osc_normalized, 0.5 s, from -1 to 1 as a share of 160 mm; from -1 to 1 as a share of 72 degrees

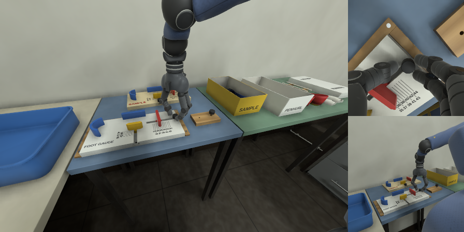R 558 -62 45, 0 0 -100, -63 -78 0, 25, tips 0 -24 177, 15 23 178, -15 23 178. Base. Camera 141 -13 336, 80 -9 -59, -11 -99 0

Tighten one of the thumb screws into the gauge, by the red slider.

[-0.017, 0.006, 0.001, 0.000, 0.002, 0.714, 0.67, 0.000, 0.000, 0.000, 0.000, 0.000, 0.000, 0.000, 0.000, 0.000, 0.000, 0.000, 0.000]
